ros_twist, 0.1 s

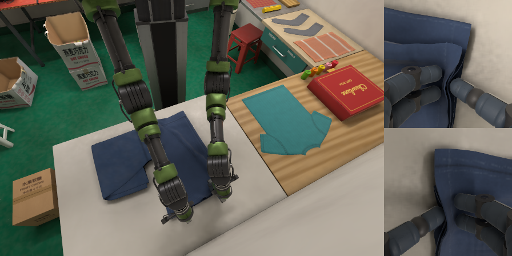R 721 -69 18, -10 -2 -99, -92 -38 10, 9, tips 0 -11 140, 12 14 143, -12 14 144. L 678 98 18, -10 -3 -99, 96 27 -11, 8, tips 0 11 141, 12 -14 144, -12 -14 144. Base. Camera 800 -84 865, -47 16 -87, 23 97 5

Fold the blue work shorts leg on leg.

right_twist: {linear: {x: -0.011, y: -0.005, z: 0.003}, angular: {x: 0.00, y: 0.00, z: 0.00}}
right_gripper: {position: 0.000}
right_thumb: {thumb_x: 0.000, thumb_y: 0.000, thumb_z: 0.000}
right_index: {index_x: 0.000, index_y: -0.015, index_z: -0.001}
right_middle: {middle_x: 0.000, middle_y: -0.016, middle_z: -0.002}
left_twist: {linear: {x: -0.008, y: 0.001, z: 0.001}, angular: {x: 0.00, y: 0.00, z: 0.00}}
left_gripper: {position: 0.000}
left_thumb: {thumb_x: 0.000, thumb_y: -0.032, thumb_z: -0.017}
left_index: {index_x: 0.000, index_y: 0.035, index_z: -0.012}
left_middle: {middle_x: 0.000, middle_y: 0.033, middle_z: -0.016}
cmd_vel: {linear: {x: 0.000, y: 0.000}, angular: {z: 0.00}}
